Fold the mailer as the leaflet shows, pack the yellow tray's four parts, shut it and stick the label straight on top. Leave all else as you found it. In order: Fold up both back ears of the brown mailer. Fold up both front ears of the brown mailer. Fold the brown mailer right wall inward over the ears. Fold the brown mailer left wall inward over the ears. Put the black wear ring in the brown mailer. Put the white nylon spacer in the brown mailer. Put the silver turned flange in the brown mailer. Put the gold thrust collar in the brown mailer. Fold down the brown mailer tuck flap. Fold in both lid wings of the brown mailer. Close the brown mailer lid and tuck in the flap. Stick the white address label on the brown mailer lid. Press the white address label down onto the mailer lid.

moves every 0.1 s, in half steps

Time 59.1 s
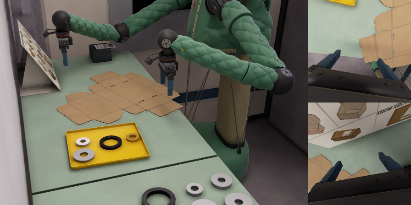C527 R386687732500600500477500597110e452679830 L514680638500600500477500597110e633666632

R501496502 L501496502
R501494502 L501494502
R501488502e501484490 L501486502e495484497
R501478502e501474490 L501476502e495474497
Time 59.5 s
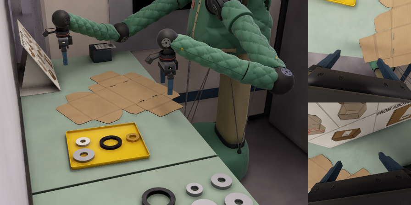C527 R386685732500600500477500597110e452678830 L514679638500600500477500597110e633665632

R503468503e501464490 L503468503e495462495
R503460503e501458490 L503460503e495456495
R501452502e499452487 L501452502e493452494
R501446502e499448487 L501446502e491450494
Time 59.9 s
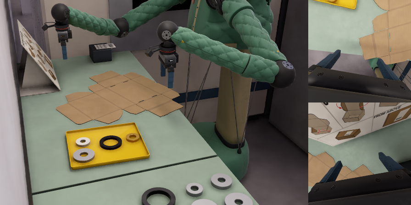C527 R386677732500600500477500597110e452671830 L514670638500600500477500597110e633658632

R501448502e499448487 L501448502e493448494
R501452502e499450489 L501452502e495448495
R501456502e501452490 L501456502e495450495
R501458502e501454490 L501458502e495454497
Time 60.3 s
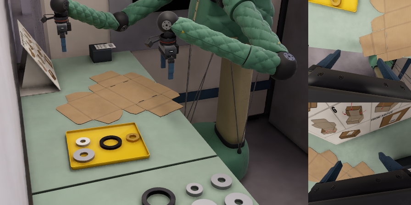C527 R386667732500600500477500597110e451661830 L514661638500600500477500597110e633648631

R501456502e501452490 L501456502e495452497
R501452502e499448489 L503452503e495448495
R503454503e501452490 L503454503e495450495
R503458503e501454488 L501458502e495454497
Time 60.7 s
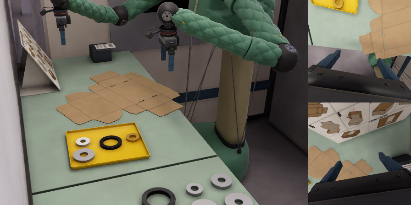C527 R387658732500600500477500597110e451652830 L514652638500600500477500597110e633640632

R501454502e501450488 L501456502e493450494
R501456502e499450487 L501456502e495450495
R501460502e501452490 L501458502e495452495
R501458502e501452488 L501456502e495450495
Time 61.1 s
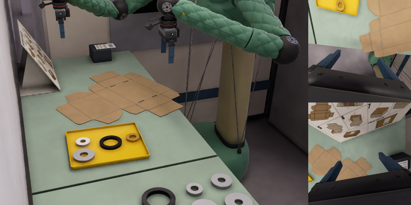C527 R386649732500600500477500597110e451644830 L514643638500600500477500597110e633631632

R503456503e501452488 L503458505e495450495
R503454503e499450487 L503456505e495450495
R501456502e499450487 L503454503e493452494
R501456502e499450487 L501454502e493450494
